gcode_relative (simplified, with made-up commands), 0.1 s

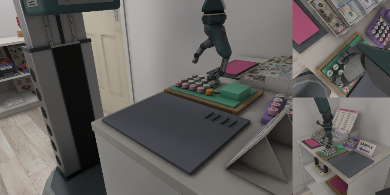R 503 221 843, -59 -7 -81, 80 10 -59, 54, tips 15 12 125, 21 81 125, 4 81 125. Camera 880 -347 1041, -70 59 -40, 67 74 -7

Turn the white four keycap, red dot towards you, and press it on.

G91 G1 X0.5 Y-0.3 Z1.3 A0.0 B0.0 C0.0 S59.0
